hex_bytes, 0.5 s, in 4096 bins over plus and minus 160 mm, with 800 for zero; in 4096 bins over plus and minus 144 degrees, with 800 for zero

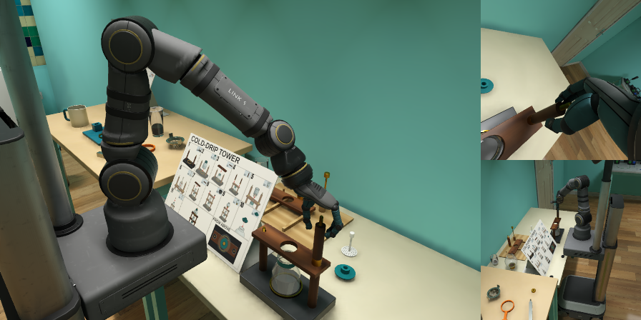R 161 450 592, -1 100 0, 88 1 -48, 30, tips 13 18 105, 17 60 105, 4 60 105. Base. Camera 708, -1 44 90, 100 1 0

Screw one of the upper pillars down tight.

7F78007F57FF7FD6E0A13800800800800800800800800800800800800
